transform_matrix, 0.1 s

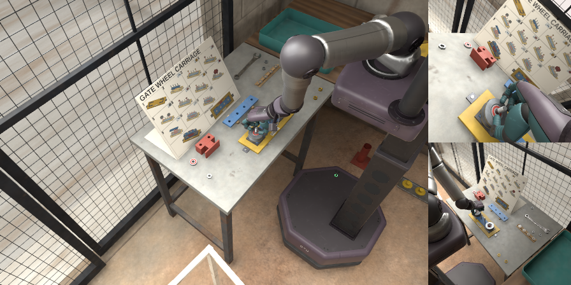R 361 228 849, 1 1 -100, 97 26 1, 15, tips 18 26 109, 17 69 110, 6 43 74, -10 40 66, -21 39 59. Base. Camera -75 898 1883, 42 -42 -81, -76 -65 -6
matrix: -0.261 0.965 0.007 0.361 0.965 0.261 0.010 0.228 0.008 0.009 -1.000 0.849; gripper: 0.015; thumb: 0.018 0.026 0.109; index: 0.017 0.069 0.110; middle: 0.006 0.043 0.074; ring: -0.010 0.040 0.066; little: -0.021 0.039 0.059
base: 0.000 0.000 0.000

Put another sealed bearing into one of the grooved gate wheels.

matrix: -0.287 0.958 0.006 0.369 0.958 0.286 0.009 0.242 0.007 0.008 -1.000 0.879; gripper: 0.035; thumb: 0.017 0.012 0.108; index: 0.015 0.082 0.108; ring: -0.009 0.040 0.066
